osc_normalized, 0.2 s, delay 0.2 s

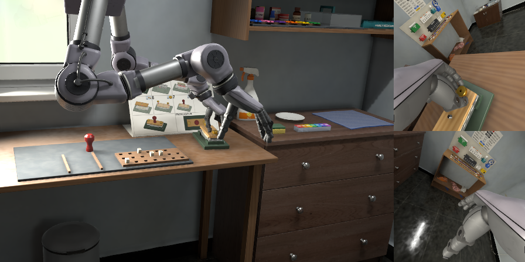R 385 -348 1072, 0 0 -100, 100 0 0, 96, tips 15 -12 123, 26 105 124, 5 106 125, -16 106 122, -40 102 103. L 455 344 875, -2 0 -100, -90 44 2, 27, tips 16 -25 124, 22 -68 125, 5 -67 125, -12 -41 57, -28 -39 52. Base. Camera 81 -1423 1413, 16 94 -29, 99 -15 6

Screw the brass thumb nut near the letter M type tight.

[0.000, 0.000, 0.000, 0.000, 0.000, 0.000, -1.00, 0.000, 0.000, 0.000, 0.000, 0.000, 0.000, 0.000, 0.000, 0.000, 0.000, 0.000, 0.000, 0.000, 0.000, 0.000, 0.004, -0.005, 0.001, 0.005, -0.006, 0.586, 0.44, 0.000, 0.000, 0.000, 0.000, 0.000, 0.000, 0.000, -0.011, 0.001, 0.001, 0.004, 0.011, 0.002, -0.006, 0.012, 0.000, 0.000, 0.000]
